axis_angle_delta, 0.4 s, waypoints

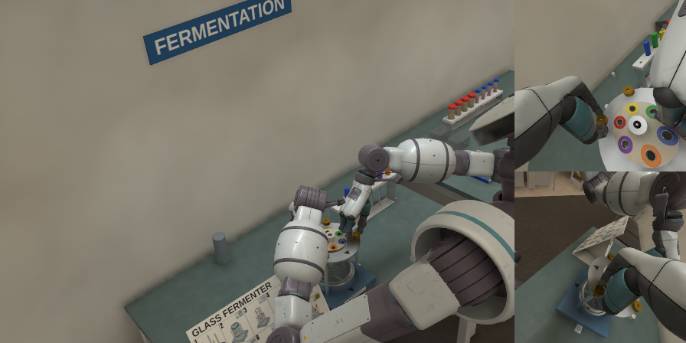R 562 -40 208, 0 0 -100, -5 100 0, 10, tips 21 38 153, 23 82 154, 9 55 92. L 675 82 210, 1 2 -100, -95 31 -1, 9, tips 21 -37 153, 23 -80 154, 9 -54 92. Base. Camera -386 929 1378, 70 -46 -55, -61 -78 -12

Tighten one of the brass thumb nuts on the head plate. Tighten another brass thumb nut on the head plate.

right position: -0.2 0.1 0.1; rotation: 0.01 -0.01 -1.00 43.5; gripper: 0.0; thumb: 0.6 4.3 -2.0; index: 0.8 -4.1 -1.9; middle: 0.0 -0.1 -0.4
left position: 0.0 0.0 0.1; rotation: -0.02 0.01 -1.00 43.3; gripper: 0.0; thumb: 0.5 -4.0 -1.7; index: 0.8 4.1 -1.8; middle: 0.0 0.1 -0.7
base: 0.0 0.0 0.0
